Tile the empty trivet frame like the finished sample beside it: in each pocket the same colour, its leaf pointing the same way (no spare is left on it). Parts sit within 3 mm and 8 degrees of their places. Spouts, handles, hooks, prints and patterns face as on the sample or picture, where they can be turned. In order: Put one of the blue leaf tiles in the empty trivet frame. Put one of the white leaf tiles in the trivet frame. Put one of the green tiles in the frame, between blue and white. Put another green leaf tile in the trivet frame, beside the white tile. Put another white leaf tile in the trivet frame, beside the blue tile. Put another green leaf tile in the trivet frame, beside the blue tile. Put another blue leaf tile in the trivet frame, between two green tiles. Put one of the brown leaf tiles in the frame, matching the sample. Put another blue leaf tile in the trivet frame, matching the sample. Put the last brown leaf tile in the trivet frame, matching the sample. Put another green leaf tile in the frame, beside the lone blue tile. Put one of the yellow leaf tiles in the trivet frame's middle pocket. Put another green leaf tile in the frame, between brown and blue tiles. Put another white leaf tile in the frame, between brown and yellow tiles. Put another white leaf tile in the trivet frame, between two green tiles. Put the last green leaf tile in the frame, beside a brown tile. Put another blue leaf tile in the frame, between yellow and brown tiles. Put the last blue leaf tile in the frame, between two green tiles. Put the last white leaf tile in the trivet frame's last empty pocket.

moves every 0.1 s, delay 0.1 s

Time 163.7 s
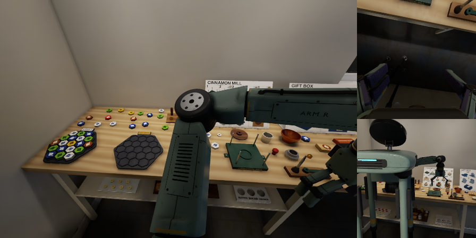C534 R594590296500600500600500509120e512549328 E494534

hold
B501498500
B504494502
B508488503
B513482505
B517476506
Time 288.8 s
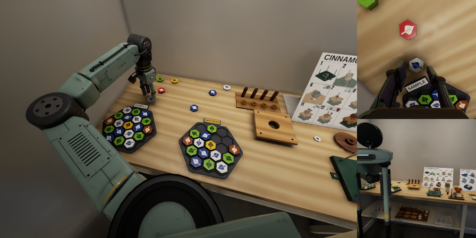C552 R463623388500600500571500429050e427569305 E490552

R500506501
R500512501
R500515500
R500513500
R500508500
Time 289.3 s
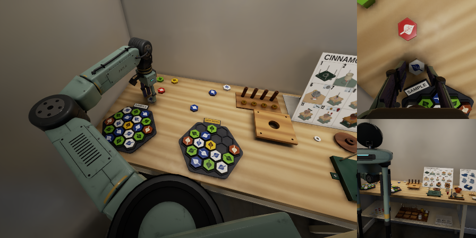C552 R463628388500600500571500429050e426571305 E490552

R501505500500500500480
hold
hold
hold
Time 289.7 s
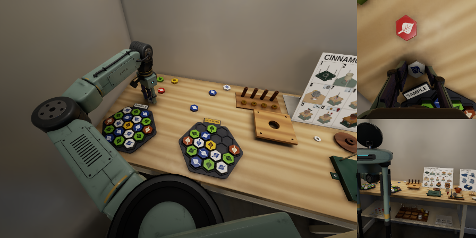C552 R463630388500600500571500429041e426572305 E490552

hold
hold
R500499500
R501493499
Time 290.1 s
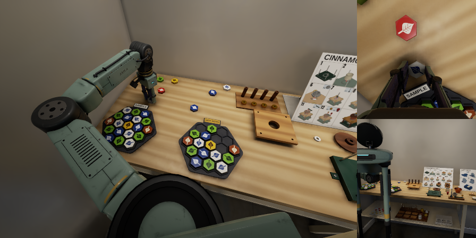C552 R463630388500600500571500429039e426572305 E490552

R503487498e500491499
R509479493500505500500e499487497
R517476487500511500500e499486497
R528477479500518500500e499489497
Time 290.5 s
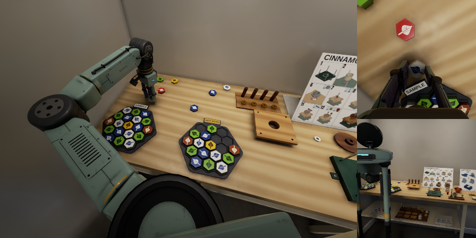C552 R466624386500600500568500426039e426568304 E490552

R536482473499523500500e499492497
R541490469499527500500e499496498
R542496468499528499500e500499500
R544500467499529499500e502502503
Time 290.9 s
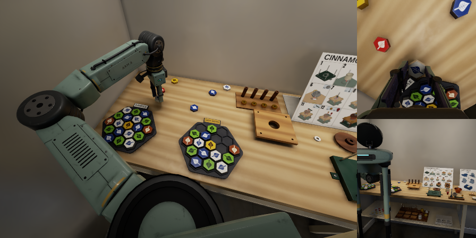C552 R478617377499600501545501411039e426566303 E490552

R543501467499529500500e504501505
R544500467499530500500e506501508
R544500467500530499500e508502510
R544500468500530499500e511501513
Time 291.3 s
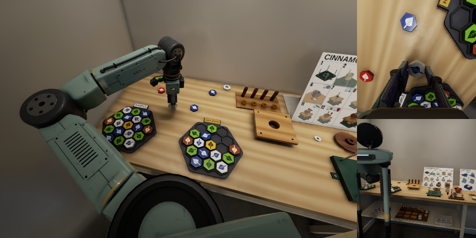C552 R498617362500600500499500400039e428566306 E490552

R543501468499529500500
R543501468499529500500
R542503469499529500500
R534506474500526499500
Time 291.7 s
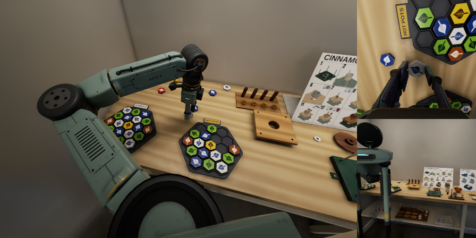C552 R515618348499600500459500409039e434567313 E490552

R528508479500523499500e514503513
R517508487499516499500e509502508
R509507493499510500500e505503505
R503504498500505500500
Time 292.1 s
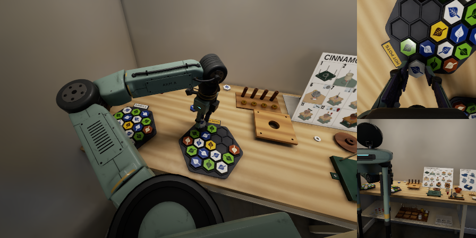C552 R525621341500600500435500424039e439568318 E490552

hold
hold
R499506500
R499513500
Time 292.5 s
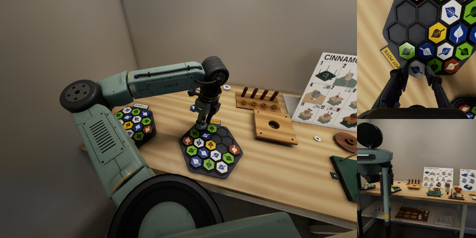C552 R526621340500600500432500426039e439569318 E490552

R500512500
R500506500
hold
R500501500500500500511
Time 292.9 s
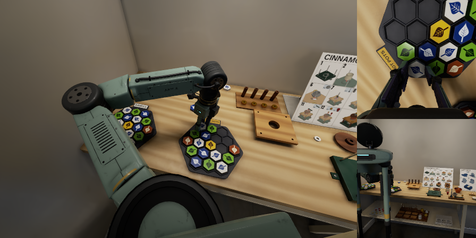C552 R526625340500600500432500426039e438571318 E490552

hold
hold
hold
R500499500
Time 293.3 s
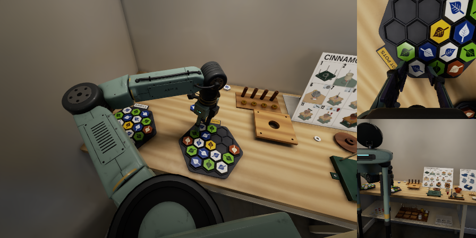C552 R526625341500600500432500426050e439571318 E490552

R499493500
R498485503
R492476509500498500500
R486472517500497500500
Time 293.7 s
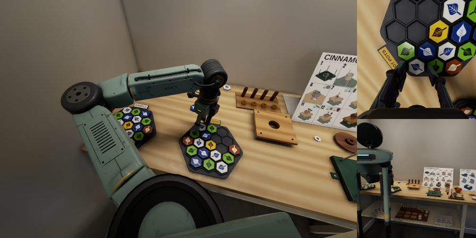C552 R525621341500600500432500426050e438569317 E490552

R477474529500496500500e492487491
R469480539500495500500e491489490
R463488546500493500500
R463496546500493500500
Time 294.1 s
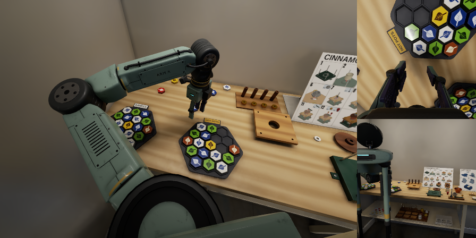C552 R517612352500600500437500423050e435565314 E490552

R462500546500493500500
R462500548501493500500e499500499
R463501546501494501500e502496501
R463501547501493501500
